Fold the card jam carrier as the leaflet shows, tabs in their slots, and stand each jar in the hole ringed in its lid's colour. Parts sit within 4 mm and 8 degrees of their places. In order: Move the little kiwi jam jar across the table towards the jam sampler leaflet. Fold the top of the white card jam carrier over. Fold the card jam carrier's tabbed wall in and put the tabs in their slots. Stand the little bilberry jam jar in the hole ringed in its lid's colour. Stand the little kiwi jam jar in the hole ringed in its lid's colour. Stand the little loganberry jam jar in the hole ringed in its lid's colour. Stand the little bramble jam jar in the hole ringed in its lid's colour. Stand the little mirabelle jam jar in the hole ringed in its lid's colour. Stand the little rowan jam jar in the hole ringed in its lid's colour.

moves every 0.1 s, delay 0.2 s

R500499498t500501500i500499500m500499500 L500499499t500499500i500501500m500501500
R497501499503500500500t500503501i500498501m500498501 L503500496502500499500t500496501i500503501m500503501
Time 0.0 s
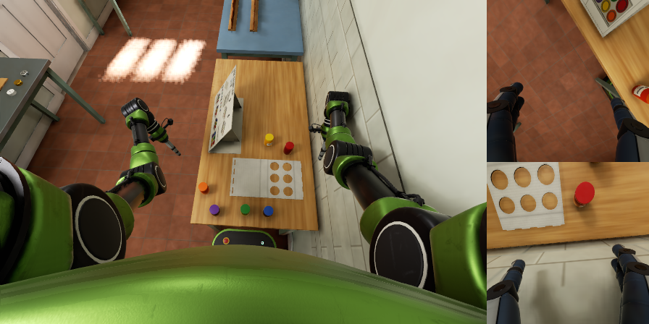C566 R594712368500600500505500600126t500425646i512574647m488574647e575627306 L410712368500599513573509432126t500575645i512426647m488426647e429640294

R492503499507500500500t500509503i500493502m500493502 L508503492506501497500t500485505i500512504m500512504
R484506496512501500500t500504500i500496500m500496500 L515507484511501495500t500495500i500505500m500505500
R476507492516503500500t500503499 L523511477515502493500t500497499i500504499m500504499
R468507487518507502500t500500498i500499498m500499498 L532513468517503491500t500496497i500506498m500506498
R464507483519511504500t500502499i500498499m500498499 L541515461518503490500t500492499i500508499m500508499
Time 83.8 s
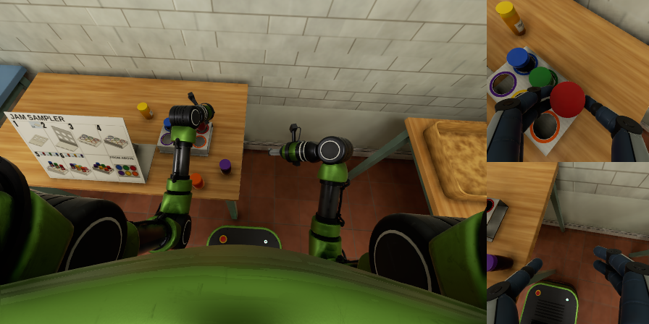C566 R539663336488584553598501521076t500453645i512546647m488546647e558653232 L455674378469584545585503552039t500528645i512472646m488471646e449653262

hold
hold
hold
L499499499
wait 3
L500499499
L500500499
L499501498
L499503498
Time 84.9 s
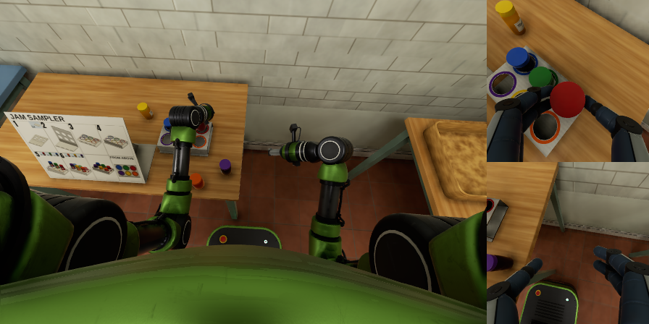C566 R539663336488584553598501521076t500453645i512546647m488546647e558653232 L455675378469584545585503552039t500528645i512472646m488471646e449653262

L499505498
L500506499
L500506499
L500506499
L500506499
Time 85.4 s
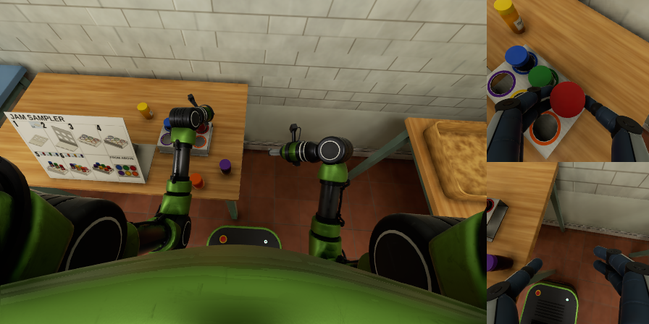C566 R539663336488584553598501521076t500453645i512546647m488546647e558653232 L454676378469584545585503552039t500528645i512472646m488471646e449653261

L500506499
L500507498
L500508498
L500495499
hold
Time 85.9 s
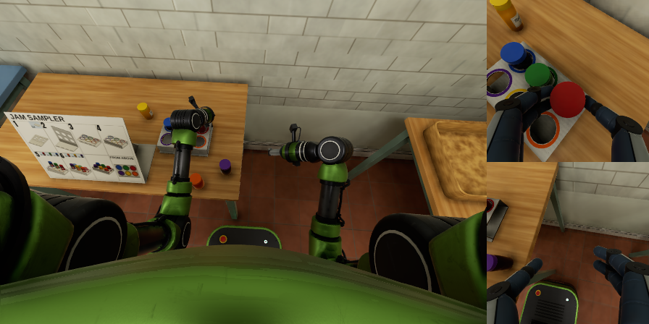C566 R539663336488584553598501521076t500453645i512546647m488546647e557653232 L454679378470584545585503552039t500528645i512472646m488471646e449653260

hold
hold
L500498499
hold
L499500499
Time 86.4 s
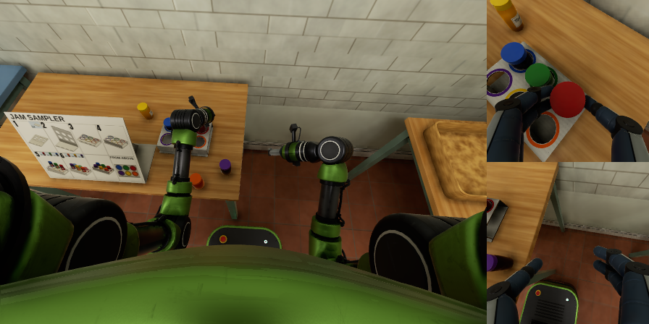C566 R539663336488584553598501521076t500453645i512546647m488546647e557653232 L455678378470584545585503552039t500528645i512472646m488471646e449653260

L499501499
L500503499
L500504499
L500504499
L500504499t500480494i500517495
L500504499
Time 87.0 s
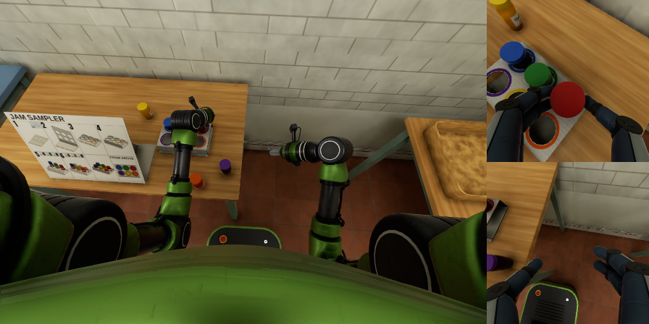C566 R539663336488584553598501521076t500453645i512546647m488546647e557653232 L454679378470584545585503552039t500528645i512472646m488471646e449653260

L500504498
L500503498
L500503499
L500503499
L500504499
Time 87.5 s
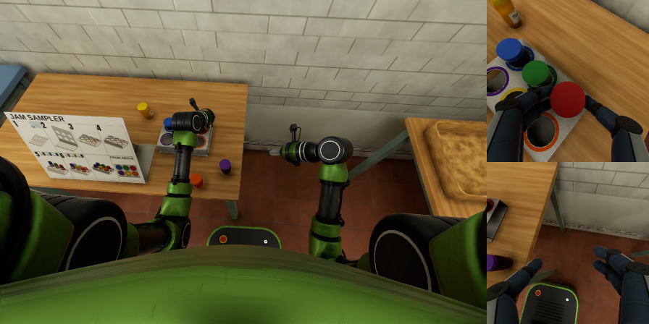C566 R539663336488584553598501521076t500453645i512546647m488546647e557653232 L454682378470584545585503552039t500528645i512472646m488471646e449653260

L500504499
L500504499
L500504499
L500504499
L500504499
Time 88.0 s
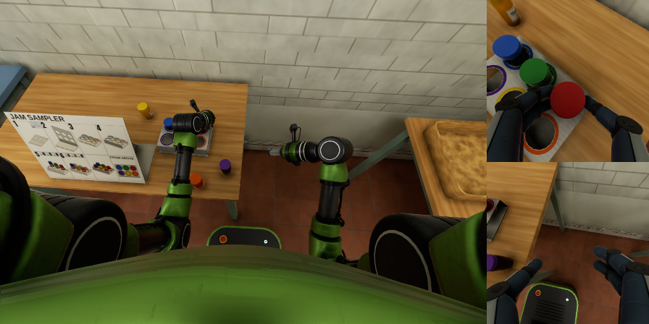C566 R539663336488584553598501521076t500453645i512546647m488546647e558653232 L454684378469584545585503552039t500528645i512472646m488471646e449653259

L500503499
L500503499
L500504499
L500504499
L500504499
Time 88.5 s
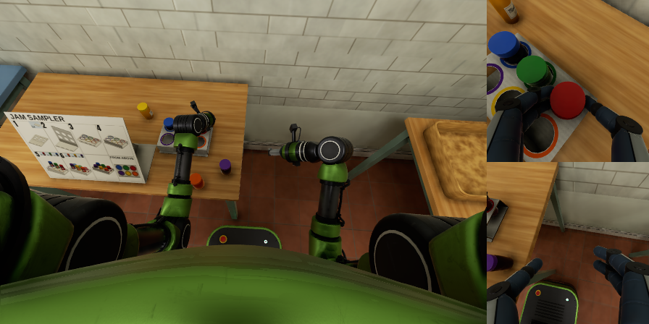C566 R539663336488584553598501521076t500453645i512546647m488546647e558653232 L454686378469584545585503552039t500528645i512472646m488471646e449653259

L500504498
L500504498
L500504499
L500504499
L500504499
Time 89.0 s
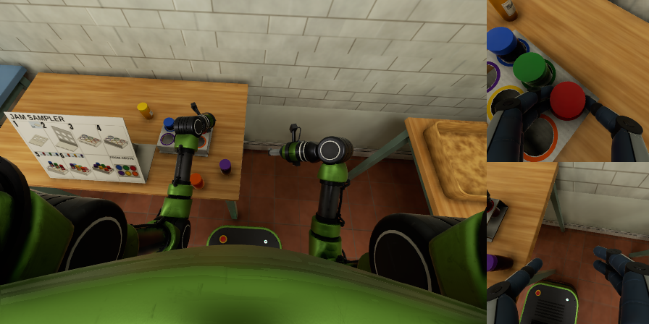C566 R539663336488584553598501521076t500453645i512546647m488546647e558653232 L454688378469584545585503552039t500528645i512472646m488471646e449653258

hold
L500502499
L500501499
L499501498
L499500499
L500499500
L500500500
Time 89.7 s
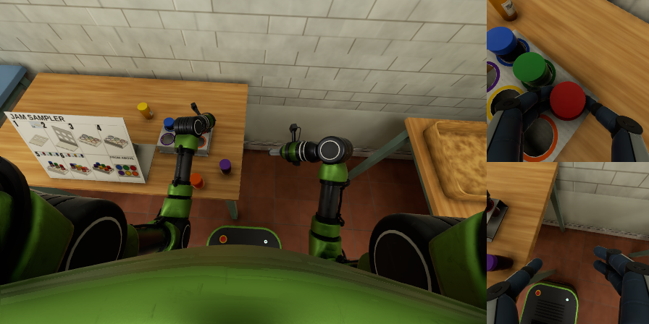C566 R539663336488584553598501521076t500453645i512546647m488546647e557653232 L454688378470584545585503552039t500528645i512472646m488471646e449653259

L501499500
L501499498
L501499499
L501498498
hold
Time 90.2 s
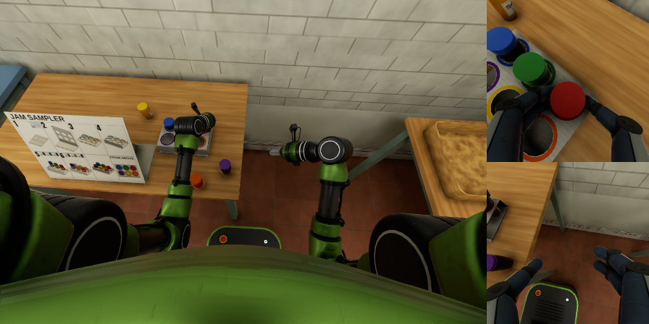C566 R539663336488584553598501521076t500453645i512546647m488546647e558653232 L455687378469584545585503552039t500528645i512472646m488471646e449653259

L500500498
L500501498
L500502498
L500503499
hold
L499503499
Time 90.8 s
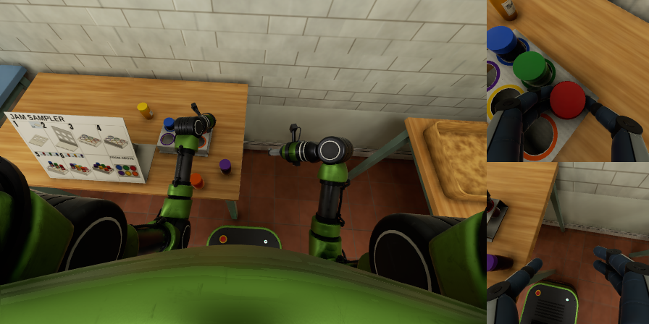C566 R539663336488584553598501521076t500453645i512546647m488546647e557653232 L455688378469584545585503552039t500528645i512472646m488471646e449653258

L499501498
L498500498
hold
L498500499
L497499499
hold
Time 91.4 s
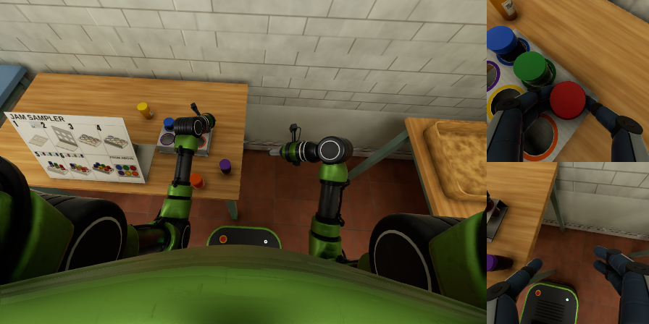C566 R539663336488584553598501521076t500453645i512546647m488546647e557653232 L454688378470584545585503552039t500528645i512472646m488472646e449653258

L498498500
L499499502
L499500501
L499501500
L499502500
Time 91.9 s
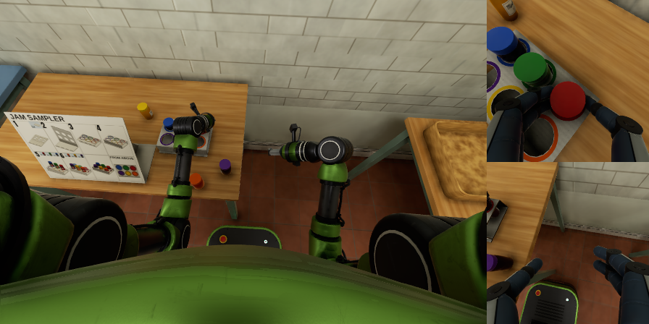C566 R539663336488584553598501521076t500453645i512546647m488546647e557653232 L454687378470584545585503552039t500528645i512472646m488472646e449653258

L500502500
hold
L499501501
L500500502
hold
L501500501
L501499501
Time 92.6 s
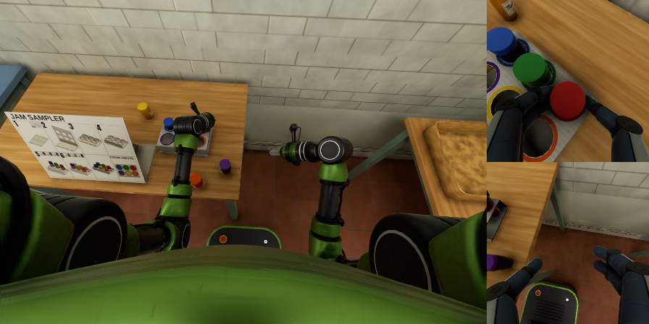C566 R539663336488584553598501521076t500453645i512546647m488546647e557653232 L454688378470584545585503552039t500528645i512472646m488471646e449653259

hold
L500500500
L500501499
L500502499
hold
hold
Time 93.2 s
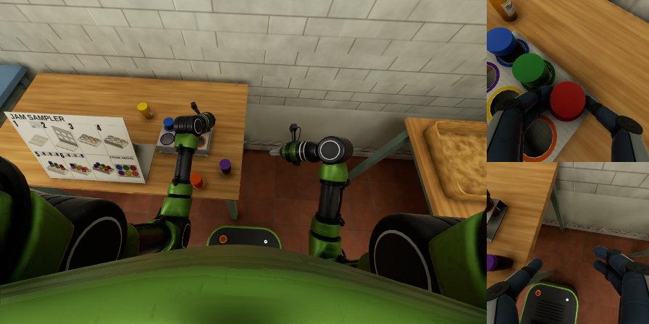C566 R539663336488584553598501521076t500453645i512546647m488546647e557653232 L454688378469584545585503552039t500528645i512472646m488471646e449653259

L501501500
L503501500
hold
L502499499
L502499498t500481495
hold
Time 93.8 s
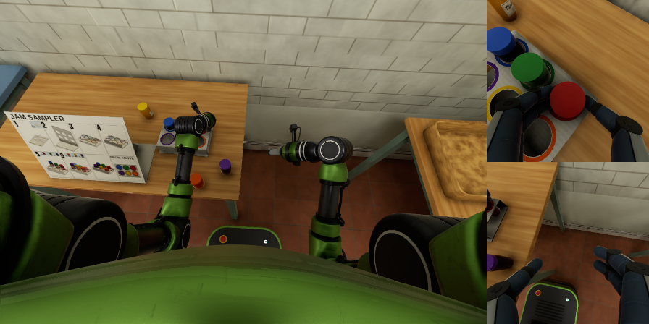C566 R539663336488584553598501521076t500453645i512546647m488546647e558653232 L455688379469584545585503552039t500528645i512472646m488471646e449653259

L501498497
L501499497
L500499497
L499498497
hold
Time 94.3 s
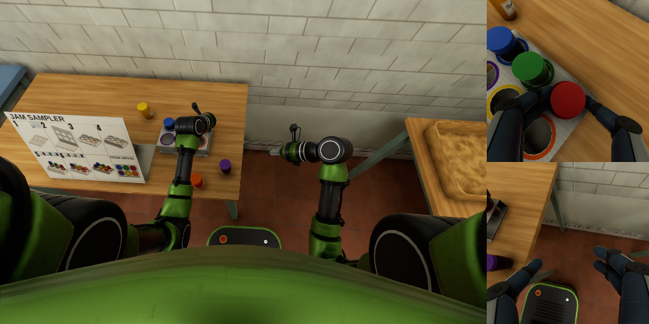C566 R539663336488584553598501521076t500453645i512546647m488546647e558653232 L455687378469584545585503552039t500528645i512473646m488472646e449653259

L499500498
L500502499
L500503499
L500504499
hold
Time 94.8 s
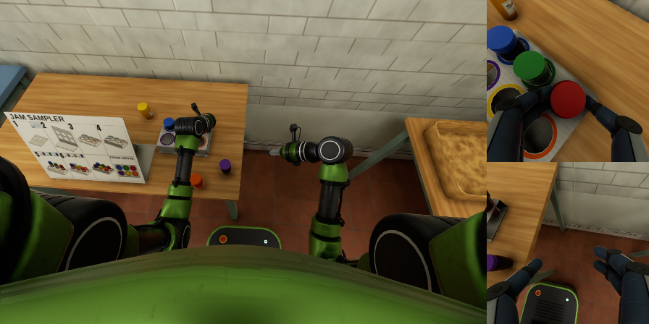C566 R539663336488584553598501521076t500453645i512546647m488546647e558653232 L455687377469584545585503552039t500529645i512473646m488472646e449653258

L500503499
L498501498
hold
hold
L497500499
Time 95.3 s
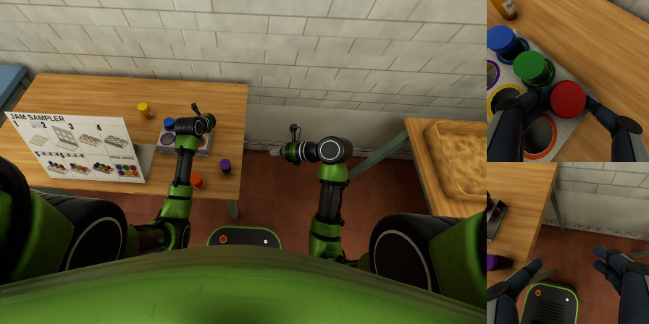C566 R539663336488584553598501521076t500453645i512546647m488546647e557653232 L455688378470584545585503552039t500529645i512473646m488472646e449654258

L497500498
L497499498
L497498499
L498500500
L498501500
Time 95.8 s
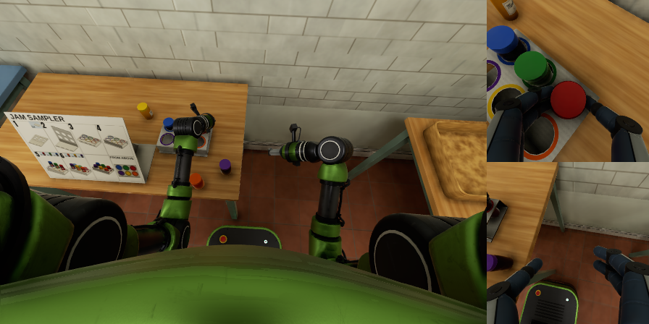C566 R539663336488584553598501521076t500453645i512546647m488546647e557653232 L454687377470584545585503552039t500529645i512473646m488472646e449654258

L499502500
hold
L500502499
L500501500
L499500501
hold
